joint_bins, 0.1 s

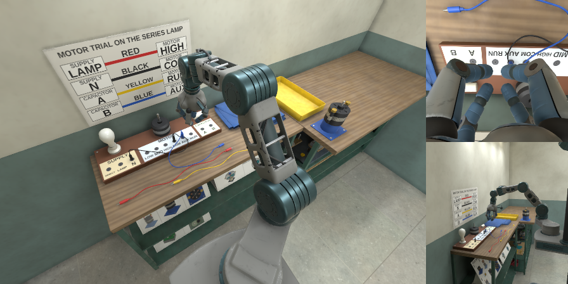R joints 55 -62 34 76 0 61 -46, 646 -82 162, 14 1 -99, 61 79 10, 26, tips 0 -22 158, 22 0 157, 0 23 157, -22 0 157. Torso joints 578. Base. Camera 10 128 749, 60 -29 -74, -44 -90 0

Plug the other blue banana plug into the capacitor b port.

134 128 121 134 130 129 155 40 128 128 128 128 128 128 128 128 128 128 128 128 128 128 128 128
